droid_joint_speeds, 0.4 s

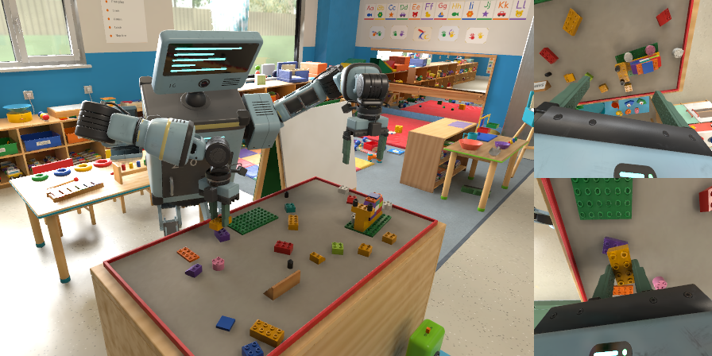R joints 143 13 -110 97 -70 74 -48, 478 -18 80, 1 0 -100, 82 57 0, 30. L joints -9 133 43 78 122 -92 18, 541 411 246, 1 0 -100, 0 100 0, 110. Torso joints 366. Base. Camera 1383 -243 598, -85 35 -38, 37 93 2

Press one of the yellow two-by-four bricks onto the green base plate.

[-0.01, -0.47, 0.08, -0.02, 0.04, -0.09, 0.77, 1.00, 0.00, 0.00, 0.00, 0.00, 0.00, 0.00, 0.00, 0.00, 0.000, 0.000, 0.000, 0.000]
